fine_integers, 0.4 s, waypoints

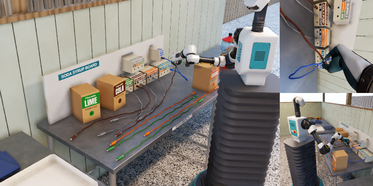R 394 -516 198, -9 -69 -72, 100 -9 -4, 3, tips 14 34 124, 16 59 126, 7 45 62, -10 43 56, -22 42 51. Base. Camera 544 1745 1053, 5 -90 -44, -100 -6 1
39355,-51649,19800,18566,17316,-7967,325,1439,3390,12427,1571,5926,12599,664,4504,6225,-997,4335,5557,-2182,4166,5088,0,0,0

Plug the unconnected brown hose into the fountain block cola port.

39248,-51678,19823,18566,17326,-7970,0,1634,4799,11957,1815,4340,12031,654,4479,6303,-1010,4363,5531,-2117,4081,5158,-4754,-4643,143
